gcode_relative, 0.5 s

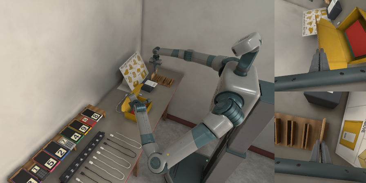R 715 -564 78, 0 0 -100, 100 -1 0, 6. L 692 63 235, 61 -70 -37, -50 3 -87, 2. Base. Camera 253 928 1096, 31 -70 -64, -91 -42 2

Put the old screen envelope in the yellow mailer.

T1 G91 G1 X-1.1 Y1.9 Z33.0 A0.0 B-0.2 C-0.1 S0.0
T2 G91 G1 X0.0 Y0.0 Z0.0 A0.0 B0.0 C0.0 S0.0
